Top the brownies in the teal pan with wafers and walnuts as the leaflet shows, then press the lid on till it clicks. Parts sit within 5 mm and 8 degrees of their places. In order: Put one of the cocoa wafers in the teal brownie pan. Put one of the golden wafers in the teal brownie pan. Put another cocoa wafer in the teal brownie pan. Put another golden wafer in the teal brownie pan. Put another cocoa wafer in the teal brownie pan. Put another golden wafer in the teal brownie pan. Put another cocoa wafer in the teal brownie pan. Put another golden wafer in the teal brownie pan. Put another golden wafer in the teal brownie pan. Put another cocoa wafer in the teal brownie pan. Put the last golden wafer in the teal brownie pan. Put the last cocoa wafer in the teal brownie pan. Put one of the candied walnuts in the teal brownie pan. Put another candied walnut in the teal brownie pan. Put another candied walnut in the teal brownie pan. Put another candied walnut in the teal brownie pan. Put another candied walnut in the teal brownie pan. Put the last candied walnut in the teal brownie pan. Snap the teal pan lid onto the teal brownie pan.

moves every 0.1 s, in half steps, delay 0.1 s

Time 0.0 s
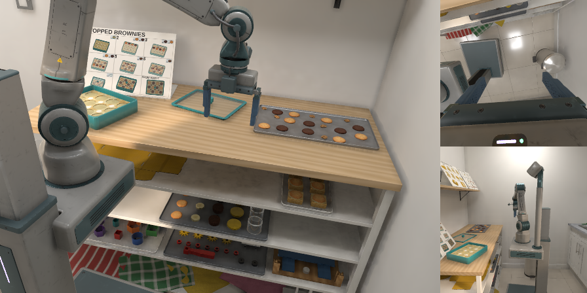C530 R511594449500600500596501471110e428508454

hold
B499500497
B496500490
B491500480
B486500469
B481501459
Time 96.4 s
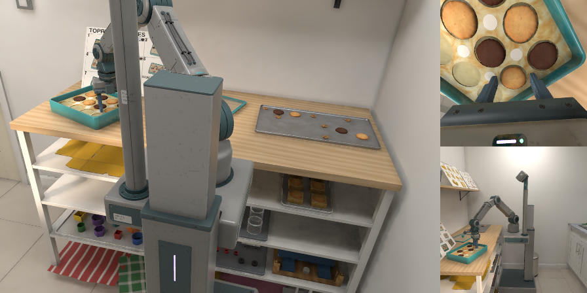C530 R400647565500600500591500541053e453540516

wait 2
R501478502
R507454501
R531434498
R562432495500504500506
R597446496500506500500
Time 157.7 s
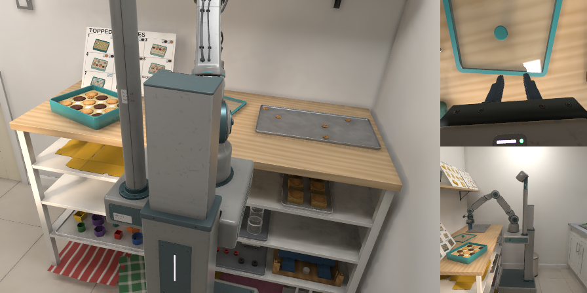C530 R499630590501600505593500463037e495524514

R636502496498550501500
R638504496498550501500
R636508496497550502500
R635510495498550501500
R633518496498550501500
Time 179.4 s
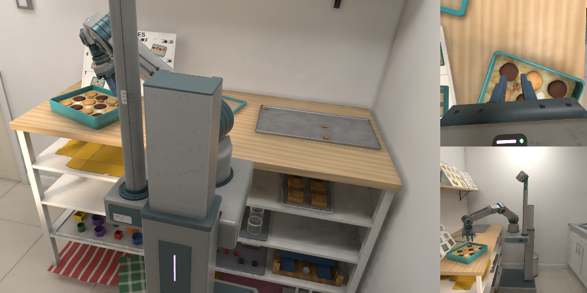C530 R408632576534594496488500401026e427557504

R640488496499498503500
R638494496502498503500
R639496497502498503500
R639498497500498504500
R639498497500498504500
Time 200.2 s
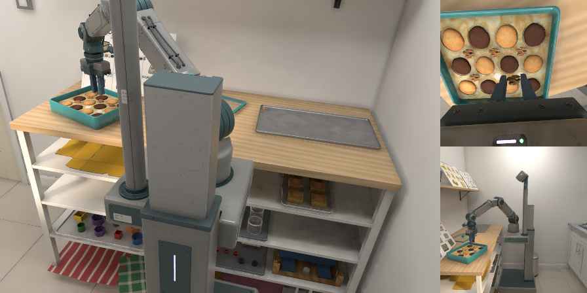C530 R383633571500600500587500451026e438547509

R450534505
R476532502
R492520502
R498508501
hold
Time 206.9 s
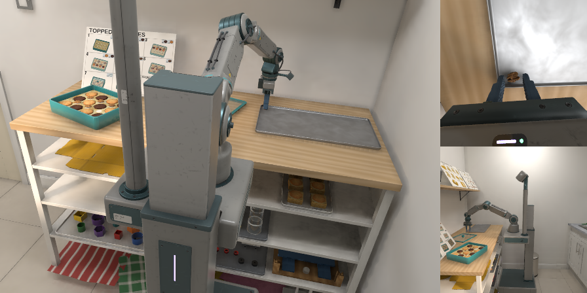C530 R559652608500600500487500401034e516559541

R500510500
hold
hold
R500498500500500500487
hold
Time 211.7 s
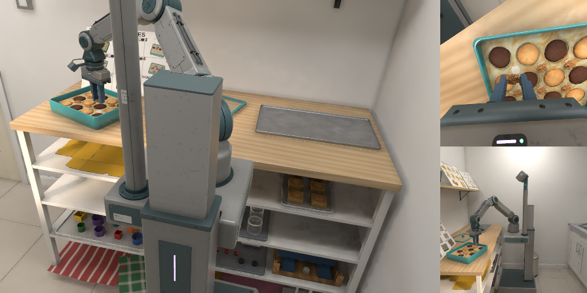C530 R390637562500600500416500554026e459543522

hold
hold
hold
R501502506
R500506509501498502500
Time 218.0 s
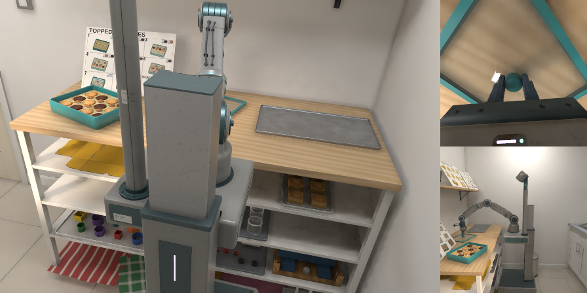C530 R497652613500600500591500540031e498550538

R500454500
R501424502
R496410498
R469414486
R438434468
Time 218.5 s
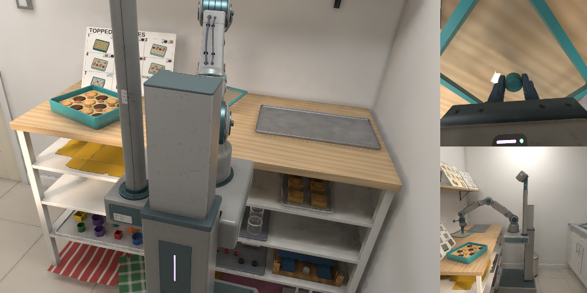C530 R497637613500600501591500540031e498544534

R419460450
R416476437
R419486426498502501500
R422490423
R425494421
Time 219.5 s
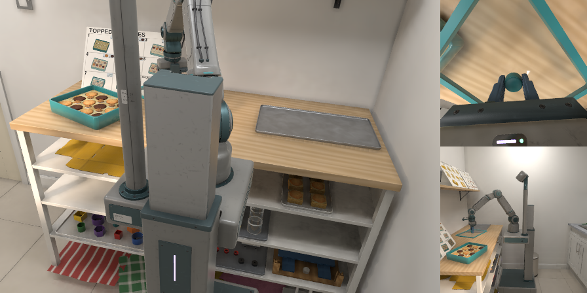C530 R458629577500600501592499539031e483523510

R416498428
R411498436
R403498451500502500500
R399498468
R395500493
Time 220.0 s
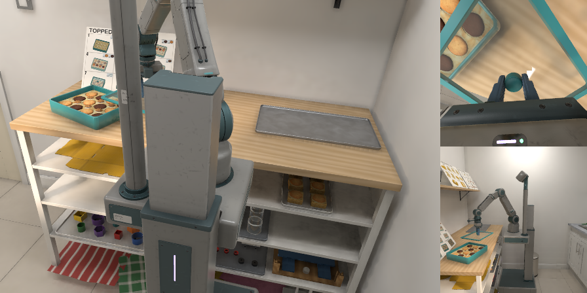C530 R435629562500600500593500537031e475520501

R394500516498500501500e442534524
R398500539498502501500
R403500553
R409500558501502502500
R409500558
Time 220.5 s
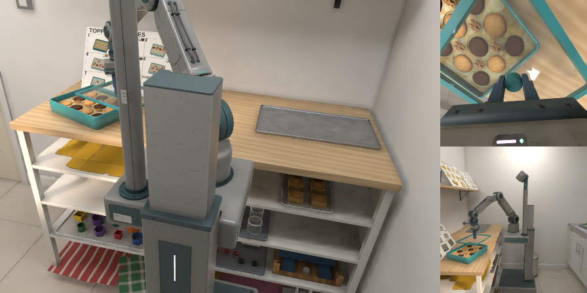C530 R409629569501600499593500536031e461530508

R405504552
R405508543503502501500
R412514523
R424516508
R449522499
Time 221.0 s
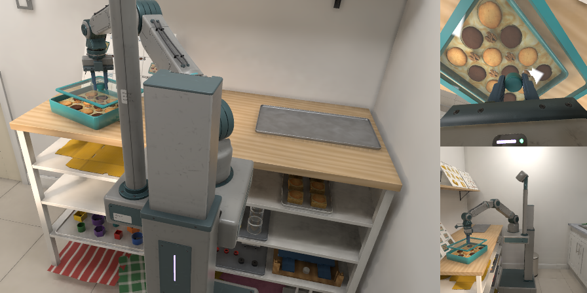C530 R384631579500600500594500534031e444551518

R473524497
R492516498
hold
R499498498
hold
R500500500
R499508498
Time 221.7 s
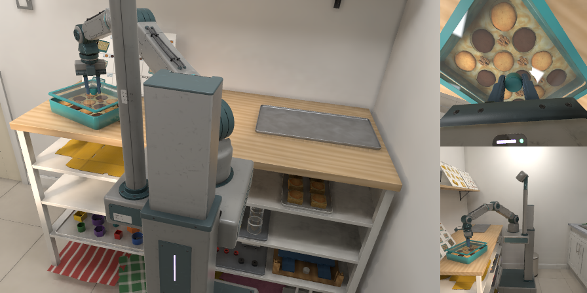C530 R380635578500600500594500534031e441555518

R498516497498500501500
R498518497
R499514498
R500512500
R500510500
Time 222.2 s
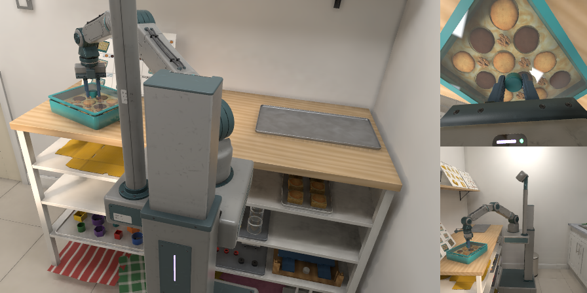C530 R380639578499600500594501534031e440556519

R502510499
R502512499500500500500
R502516499
R500520500
R500524500
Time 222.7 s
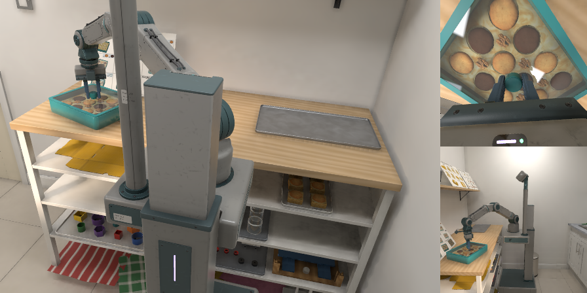C530 R380640578500600501594500534031e440557519

R500528500
hold
hold
R500518500
R500512500497500499525
hold
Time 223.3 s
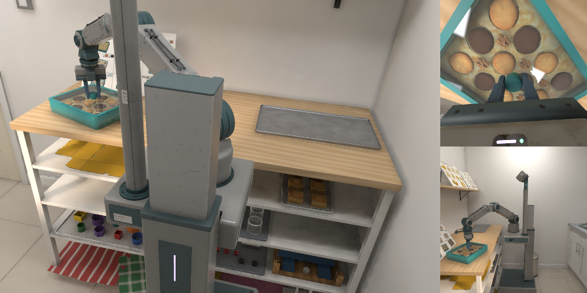C530 R380640578500600501594500534031e440557519

R500510500
hold
R505506502
R505488502
R506464503
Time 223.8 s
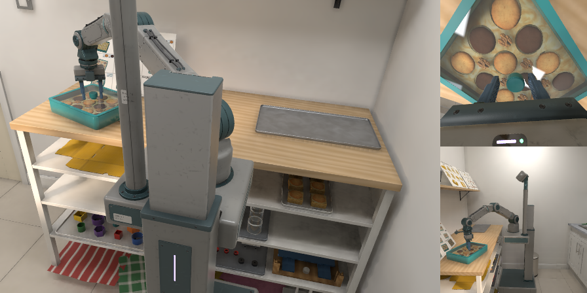C530 R379640578500600500594500535056e440558519

R505432502
R504414495
R513408483
R527414471
R545428454
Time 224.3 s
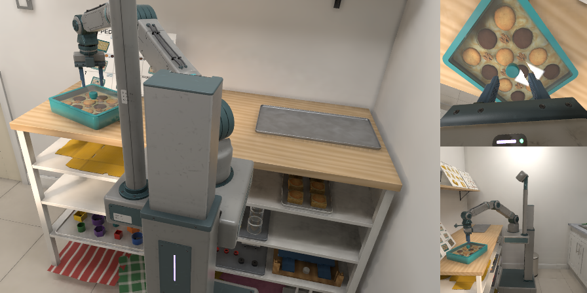C530 R382622576500600500594500534056e445547515

R553444444
R555458443
R550468451
R540476461
R527484471
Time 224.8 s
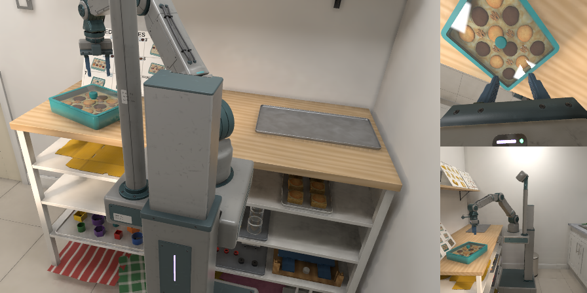C530 R395610563500600500594500534056e456529504

R515490482
hold
hold
hold
hold
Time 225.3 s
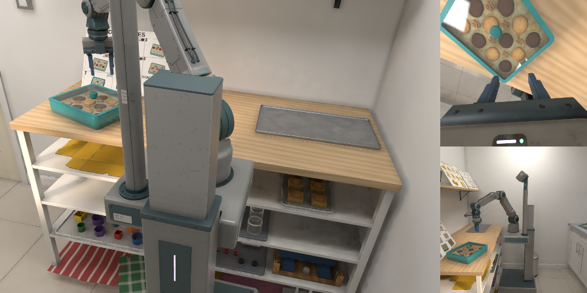C530 R397609560500600500594500534056e458527502

hold
hold
hold
hold
hold
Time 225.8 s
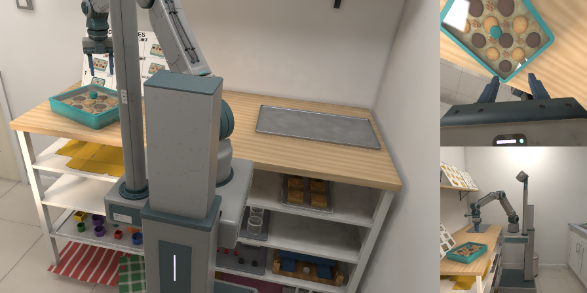C530 R397609560500600499594500534056e458527502

hold
hold
hold
hold
hold
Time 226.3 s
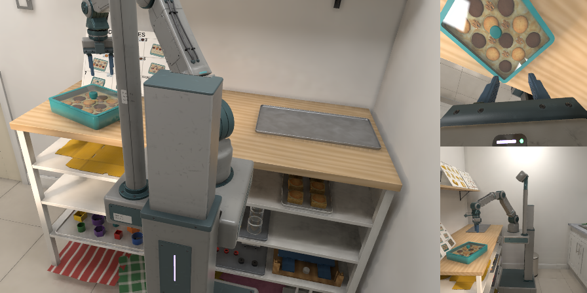C530 R397609560500600499594500534056e458527502

done
